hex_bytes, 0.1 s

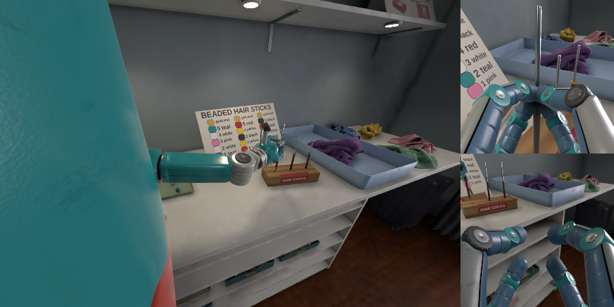R 223 260 13, 44 0 90, 64 70 -31, 30, tips 0 -22 123, 22 0 123, 0 21 123, -22 0 123. L 173 224 494, 68 0 73, 52 -70 -49, 2, tips 0 6 122, 7 0 122, 0 -10 122, -9 0 123. Base. Head 58 28. Camera 407, 0 47 88, 100 0 0

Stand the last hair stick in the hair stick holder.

800800800800800800C458008008008008008008008008008008008007F57AF841800800800FFF800800800800800800800800800800800800800800800800800
